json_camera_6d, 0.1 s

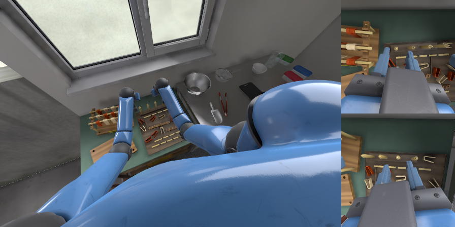R -112 -145 893, -27 13 95, 81 -50 30, 39. L -266 -103 866, -8 4 100, 98 -15 9, 39. Base. Camera 954, 0 -50 -86
{"right": {"position": [-0.112, -0.145, 0.893], "rotation": [-0.517, -0.855, -0.030, 0.811, -0.501, 0.301], "gripper": 0.039}, "left": {"position": [-0.266, -0.103, 0.866], "rotation": [-0.157, -0.987, 0.024, 0.984, -0.154, 0.088], "gripper": 0.039}, "base": [0.000, 0.000, 0.000]}

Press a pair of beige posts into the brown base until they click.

{"right": {"position": [-0.126, -0.156, 0.895], "rotation": [-0.519, -0.853, -0.058, 0.806, -0.511, 0.298], "gripper": 0.039}, "left": {"position": [-0.266, -0.103, 0.865], "rotation": [-0.157, -0.987, 0.024, 0.984, -0.154, 0.088], "gripper": 0.039}, "base": [0.000, 0.000, 0.000]}
